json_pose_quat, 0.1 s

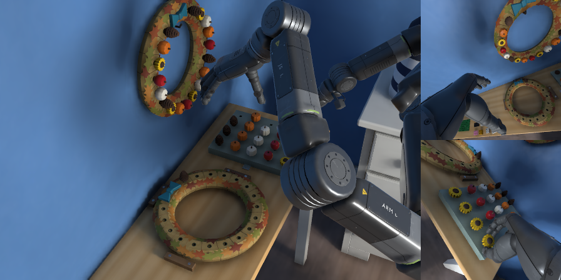R 358 -443 50, 0 0 -100, 98 18 0, 30, tips 15 25 125, 24 69 125, 6 69 126, -10 40 66, -22 39 59. L 500 -13 482, 0 0 -100, -100 0 0, 96, tips 15 12 123, 21 -106 124, 4 -106 125, -13 -107 122, -28 -104 102. Base. Camera 315 853 1139, 21 -72 -66, -97 -23 -5
{"right": {"position": [0.358, -0.443, 0.050], "rotation": [0.001, -0.642, -0.767, -0.001], "gripper": 0.030, "thumb": [0.015, 0.025, 0.125], "index": [0.024, 0.069, 0.125], "middle": [0.006, 0.069, 0.126], "ring": [-0.010, 0.040, 0.066], "little": [-0.022, 0.039, 0.059]}, "left": {"position": [0.500, -0.013, 0.482], "rotation": [0.000, -0.707, 0.707, 0.001], "gripper": 0.096, "thumb": [0.015, 0.012, 0.123], "index": [0.021, -0.106, 0.124], "middle": [0.004, -0.106, 0.125], "ring": [-0.013, -0.107, 0.122], "little": [-0.028, -0.104, 0.102]}, "base": [0.000, 0.000, 0.000]}

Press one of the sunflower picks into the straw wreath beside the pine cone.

{"right": {"position": [0.358, -0.443, 0.056], "gripper": 0.029, "thumb": [0.015, 0.023, 0.124], "index": [0.024, 0.065, 0.126], "little": [-0.021, 0.039, 0.059]}, "left": {"position": [0.500, -0.013, 0.481]}}
